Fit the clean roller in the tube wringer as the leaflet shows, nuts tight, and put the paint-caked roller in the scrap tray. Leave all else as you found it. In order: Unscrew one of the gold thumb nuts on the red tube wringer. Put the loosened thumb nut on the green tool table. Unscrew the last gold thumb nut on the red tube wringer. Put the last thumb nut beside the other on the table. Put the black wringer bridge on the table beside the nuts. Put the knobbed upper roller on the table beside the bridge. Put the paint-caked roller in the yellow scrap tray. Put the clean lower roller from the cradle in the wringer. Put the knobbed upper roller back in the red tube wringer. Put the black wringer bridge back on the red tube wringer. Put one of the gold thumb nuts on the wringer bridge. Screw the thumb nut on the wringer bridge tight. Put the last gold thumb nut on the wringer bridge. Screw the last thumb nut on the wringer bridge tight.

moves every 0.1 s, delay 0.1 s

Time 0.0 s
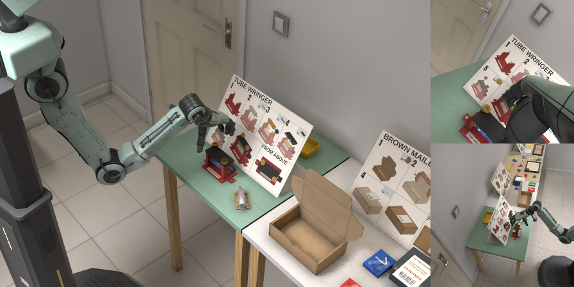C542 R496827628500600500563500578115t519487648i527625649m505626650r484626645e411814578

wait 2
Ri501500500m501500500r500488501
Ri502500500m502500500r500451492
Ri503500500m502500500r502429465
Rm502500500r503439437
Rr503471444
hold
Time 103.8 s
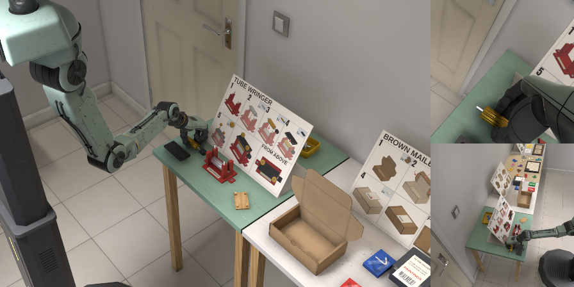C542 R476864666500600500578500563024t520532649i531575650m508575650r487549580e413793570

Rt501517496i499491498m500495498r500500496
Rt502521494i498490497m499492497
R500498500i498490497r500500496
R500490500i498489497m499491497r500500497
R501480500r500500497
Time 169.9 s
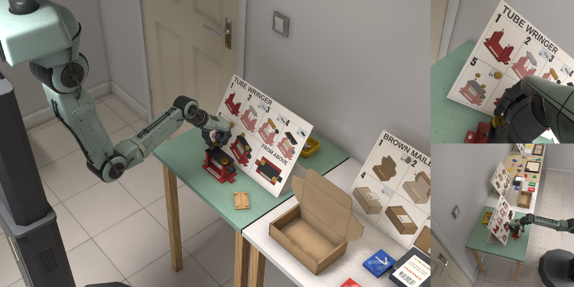C542 R499844641500600500590500544011t512539648i532571650m508568648r486552568e414795562

hold
R499499503t515528490i496483494m500493497
Rt505511498i497494498m499497499
Rt499500500i499500500m499500500
R499498503t500499500i499501500m500501500
R499497502i500501500
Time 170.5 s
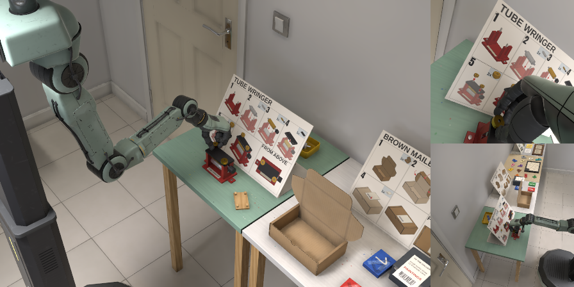C542 R499843641500600500591500542015t511537648i532573651m507569648r486552568e414795562

R499492502499498500500t501500499m500501499
R498486502499495500500t501499499i500503499m500502499
R498479500500493501500t503495500i500507500m500507500r500499503
R497473497500492501500t505492501i499510500m500511502r501498507
R491469492500491501500t505490501i499510500m500513502r501497508
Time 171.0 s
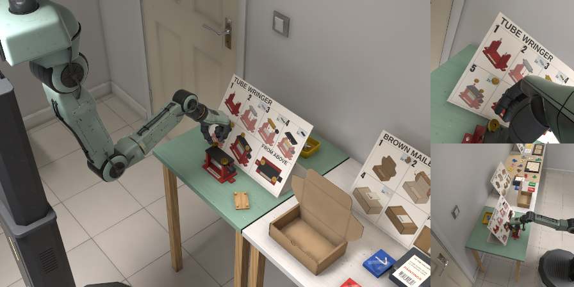C542 R498834641500600500586500550026t514532648i532579650m508576649r486550571e414794562

R483468486500491501500t504490501i499510500m500513501r500498508
R477469481500491500500t503489500i500510499m501513500r500499505
R474470479499491500500t502490500i500510500m501511500r500500503
R476474480499492501500
R480478483499493501500i500504500r500500501
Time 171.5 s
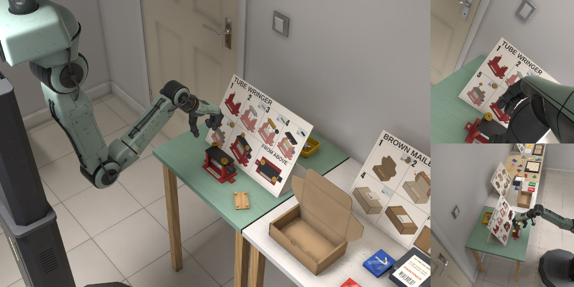C542 R486817632501600500577499564057t519518648i531594650m509594650r487548579e408796555

R485483487499495501500
R488487491500496501500
R493493494
hold
R500500500499500501500
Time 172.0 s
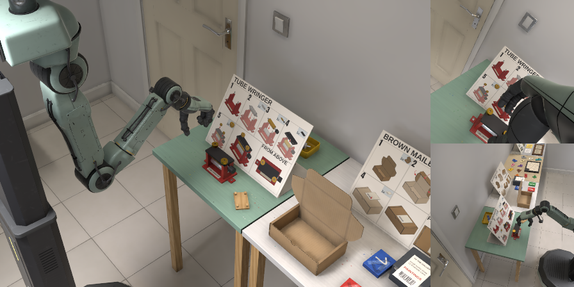C542 R481811627501600501573499568060t519517648i531596650m509595650r487548579e406796553

hold
hold
hold
hold
hold
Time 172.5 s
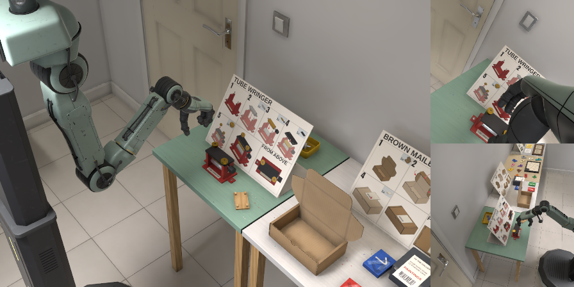C542 R481811627500600500573500568060t519517648i531596650m509595650r487548579e407796553

hold
hold
hold
hold
hold
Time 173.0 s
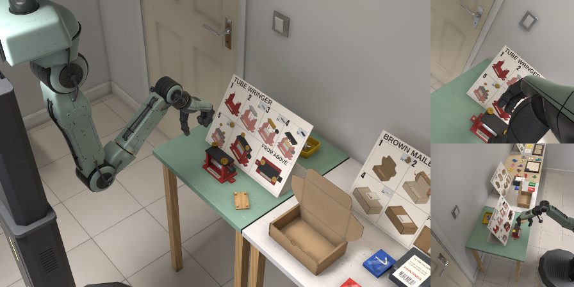C542 R481811627500600500573500568060t519517648i531596650m509595650r487548579e407796553

hold
hold
hold
hold
hold
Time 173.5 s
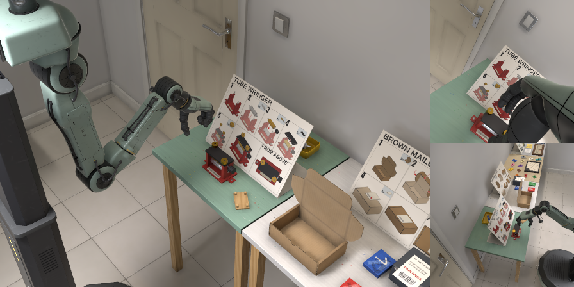C542 R481811627500600500573500568060t519517648i531596650m509595650r487548579e407796553

done
